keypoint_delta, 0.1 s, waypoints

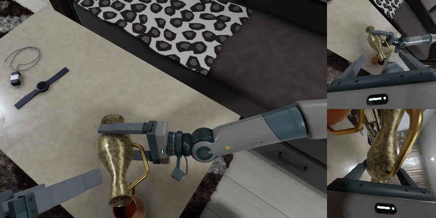R -162 587 198, -99 12 7, -8 -94 34, 100. L -179 398 56, 40 81 42, 87 -48 10, 128. Camera 1206, -2 89 45, 100 2 0

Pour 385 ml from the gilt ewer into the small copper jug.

R500493501498490508501507494 L500500500
